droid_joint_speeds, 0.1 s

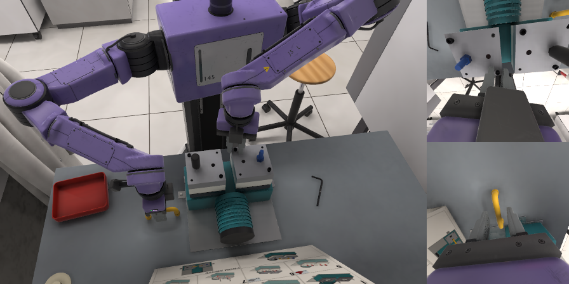R joints 97 74 78 121 -59 -102 -1, 427 -291 60, 0 0 -100, -99 17 0, 39. L joints 133 6 68 103 -25 -82 77, 366 -60 170, 0 0 -100, -44 -90 0, 19. Torso joints 655. Base. Camera 770 -243 807, -56 17 -81, 30 95 -1

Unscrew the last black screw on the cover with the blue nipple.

[0.01, 0.00, 0.00, 0.00, 0.01, -0.01, 0.00, 0.58, -0.54, 0.15, 0.45, -0.01, -0.31, -0.53, -1.76, 0.80, -0.002, 0.000, 0.000, 0.00]
